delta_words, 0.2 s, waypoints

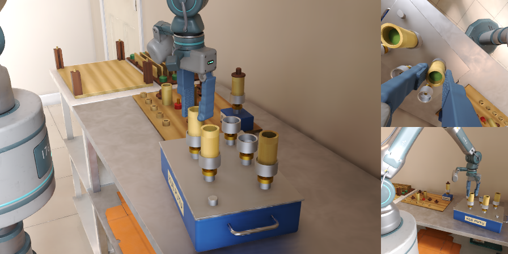R -6 371 872, 0 100 1, -72 -1 69, 36. Base. Camera 572, 0 43 90, 100 1 0

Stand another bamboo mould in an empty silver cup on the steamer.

R right 1 open 11 B500500500
